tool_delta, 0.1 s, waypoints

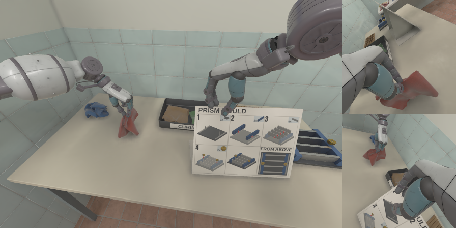R 147 247 331, 0 100 -1, -55 0 84, 26, tips 22 34 153, 30 81 154, 6 81 154. L -237 448 537, 0 100 0, -99 0 10, 0, tips 20 -50 152, 25 -70 154, 8 -56 79. Base. Head 6 40. Camera 589, 0 64 77, 100 0 0

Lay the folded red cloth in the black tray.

R500501500500500500501t500500500i500500500m500501501 L482493477500500500501t505478491i504524490m500500500 B499500500 E499501
